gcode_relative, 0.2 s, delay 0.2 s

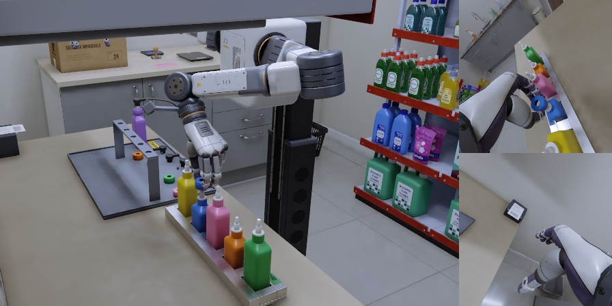R 491 -434 325, 0 0 -100, 100 0 0, 96, tips 15 -12 123, 21 106 124, 4 106 125, -13 107 122, -28 104 102. L 415 433 151, 0 0 -100, 17 -98 0, 24, tips 15 -27 124, 24 -66 126, 6 -65 125, -11 -43 56, -22 -42 51. Base. Camera 792 1346 640, -40 -83 -39, -90 43 1

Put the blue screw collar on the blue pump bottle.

T2 G91 G1 X0.3 Y-0.3 Z-13.2 A0.0 B0.0 C0.0 S8.5
